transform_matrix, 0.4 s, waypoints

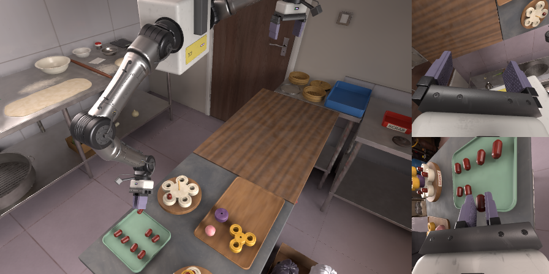R 92 -536 870, 29 -74 -60, -85 8 -51, 19. L 448 -8 1462, 0 -2 -100, -68 -74 2, 94. Base. Camera 563 -977 1740, -30 71 -64, 91 41 3
right matrix: -0.430 -0.854 0.294 0.092 -0.665 0.079 -0.743 -0.536 0.611 -0.514 -0.602 0.870; gripper: 0.019
left matrix: 0.737 -0.676 0.001 0.448 -0.676 -0.737 -0.024 -0.008 0.017 0.017 -1.000 1.462; gripper: 0.094
base: 0.000 0.000 0.000

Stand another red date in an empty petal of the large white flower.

right matrix: -0.640 -0.567 0.519 0.103 -0.766 0.422 -0.484 -0.487 0.055 -0.707 -0.705 0.890; gripper: 0.016
left matrix: 0.737 -0.676 0.001 0.448 -0.676 -0.737 -0.023 -0.008 0.016 0.016 -1.000 1.462
base: -0.001 0.000 0.000
